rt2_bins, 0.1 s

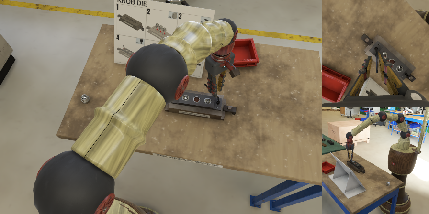R 649 -323 117, -10 -9 -99, -64 77 -1, 22. Base. Camera 89 -196 968, 47 8 -88, 13 -99 -2

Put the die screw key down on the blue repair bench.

0 127 127 122 128 128 128 213 128 128 128
